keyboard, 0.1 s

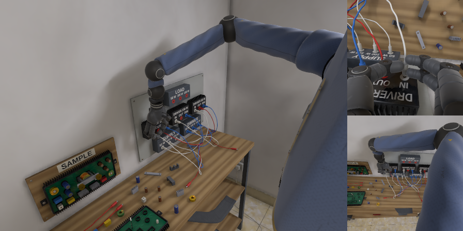R -116 530 951, -8 98 17, -65 8 -75, 2, tips 0 -13 160, 15 9 161, -15 14 161. Base. Camera 750, -2 40 92, 100 6 0

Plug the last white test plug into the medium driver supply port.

> a2 w2 x2
